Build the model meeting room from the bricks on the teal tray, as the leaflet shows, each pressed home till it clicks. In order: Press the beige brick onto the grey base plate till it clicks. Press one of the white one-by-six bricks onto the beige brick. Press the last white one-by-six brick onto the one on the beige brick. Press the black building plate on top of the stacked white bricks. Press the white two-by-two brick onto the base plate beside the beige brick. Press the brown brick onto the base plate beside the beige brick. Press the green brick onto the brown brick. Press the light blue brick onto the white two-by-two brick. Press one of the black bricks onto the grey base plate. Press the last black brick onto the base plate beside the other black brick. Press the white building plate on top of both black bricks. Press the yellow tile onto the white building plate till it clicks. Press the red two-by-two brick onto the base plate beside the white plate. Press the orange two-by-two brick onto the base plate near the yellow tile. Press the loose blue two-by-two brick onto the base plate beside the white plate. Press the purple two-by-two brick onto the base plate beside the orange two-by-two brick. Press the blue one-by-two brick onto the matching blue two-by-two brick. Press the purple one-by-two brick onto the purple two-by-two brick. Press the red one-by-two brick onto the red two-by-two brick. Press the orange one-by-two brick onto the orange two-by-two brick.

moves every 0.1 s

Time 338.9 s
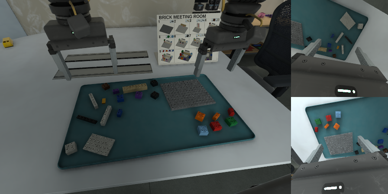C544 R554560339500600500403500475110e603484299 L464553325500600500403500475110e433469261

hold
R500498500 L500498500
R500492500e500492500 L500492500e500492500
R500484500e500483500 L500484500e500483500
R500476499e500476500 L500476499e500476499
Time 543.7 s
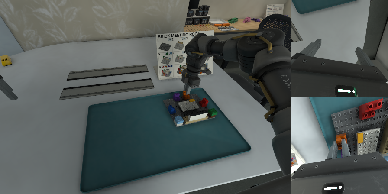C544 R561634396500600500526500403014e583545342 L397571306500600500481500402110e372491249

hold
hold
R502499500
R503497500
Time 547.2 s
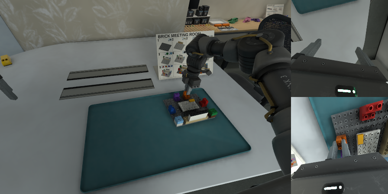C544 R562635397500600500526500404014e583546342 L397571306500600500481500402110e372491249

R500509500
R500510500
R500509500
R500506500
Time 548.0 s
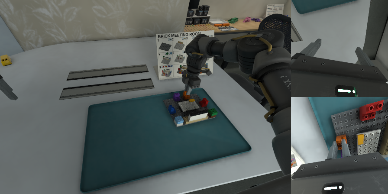C544 R562635396500600500526500403014e583546342 L397571306500600500481500402110e372491249

R500501500500500500512
hold
hold
hold
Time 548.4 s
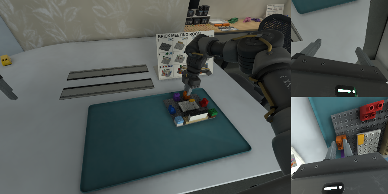C544 R562636396500600500526500403026e583546342 L397571306500600500481500402110e372490249

R500499500
R500492500
R500482500
R499469502
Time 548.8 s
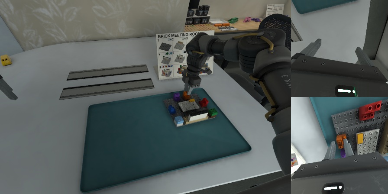C544 R562633396500600500526500403026e583544342 L397571306500600500481500402110e372490249

R497461504500500500540
R495455507500500500540e485472499
R494455509500500500540
R493458510500500500540
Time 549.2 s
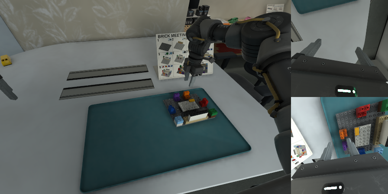C544 R560616399500600500526500403052e579534341 L397571306500600500481500402110e372491249

R494464508499500500540
R497475506500500500540
R498483504500500500529
R500492501
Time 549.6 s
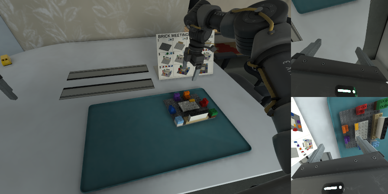C544 R559605402500600500526500403109e572529341 L397572306500600500481500402110e372491249

hold
R500500500
hold
hold
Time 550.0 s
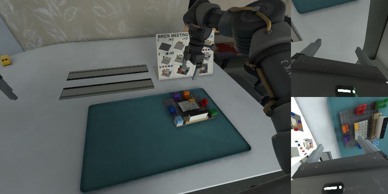C544 R558604402500600500526500403110e571529341 L397571306500600500481500402110e372490249

R500500500
hold
hold
hold
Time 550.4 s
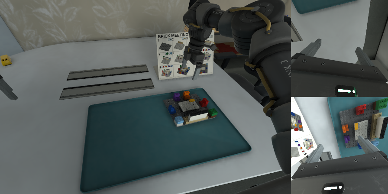C544 R558604402500600500526500403110e571529341 L397571306500600500481500402110e372491249

hold
hold
hold
hold
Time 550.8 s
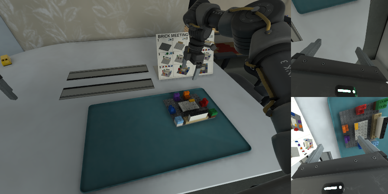C544 R558604402500600500526500403110e571529341 L397571306500600500481500402110e372491249

done
